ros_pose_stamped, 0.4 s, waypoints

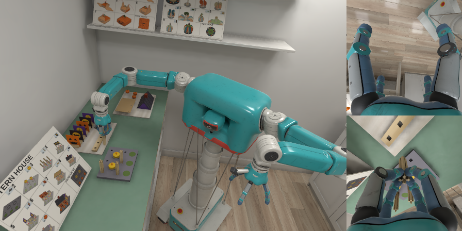R 499 -433 143, 0 0 -100, -59 81 0, 7, tips 0 -10 121, 10 0 123, 0 10 122, -11 0 122. L 385 327 265, 0 0 -100, 0 -100 0, 126, tips 0 73 123, 73 0 123, 0 -73 123, -73 0 123. Base. Camera 997 383 934, -66 -48 -58, -64 76 10
right_pose: {position: {x: 0.4990, y: -0.4333, z: 0.1426}, orientation: {x: -0.310, y: 0.951, z: 0.001, w: 0.002}}
right_gripper: {position: 0.0069}
right_thumb: {thumb_x: 0.0000, thumb_y: -0.0103, thumb_z: 0.1215}
right_index: {index_x: 0.0097, index_y: 0.0000, index_z: 0.1228}
right_middle: {middle_x: 0.0000, middle_y: 0.0100, middle_z: 0.1223}
right_ring: {ring_x: -0.0106, ring_y: 0.0000, ring_z: 0.1216}
left_pose: {position: {x: 0.3847, y: 0.3272, z: 0.2649}, orientation: {x: -1.000, y: 0.000, z: 0.000, w: 0.000}}
left_gripper: {position: 0.1261}
left_thumb: {thumb_x: 0.0000, thumb_y: 0.0727, thumb_z: 0.1231}
left_index: {index_x: 0.0728, index_y: 0.0000, index_z: 0.1231}
left_middle: {middle_x: 0.0000, middle_y: -0.0728, middle_z: 0.1231}
left_ring: {ring_x: -0.0728, ring_y: 0.0000, ring_z: 0.1231}
base: {forward: 0.0000, left: 0.0000, turn_left: 0.000}

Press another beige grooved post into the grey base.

right_pose: {position: {x: 0.5425, y: -0.3592, z: 0.1358}, orientation: {x: -0.311, y: 0.951, z: 0.002, w: 0.000}}
right_gripper: {position: 0.0000}
right_thumb: {thumb_x: 0.0000, thumb_y: 0.0153, thumb_z: 0.1007}
right_index: {index_x: -0.0278, index_y: 0.0000, index_z: 0.0854}
right_middle: {middle_x: 0.0000, middle_y: -0.0265, middle_z: 0.0860}
right_ring: {ring_x: 0.0249, ring_y: 0.0000, ring_z: 0.0882}
left_pose: {position: {x: 0.3847, y: 0.3271, z: 0.2647}, orientation: {x: -1.000, y: 0.000, z: 0.000, w: 0.000}}
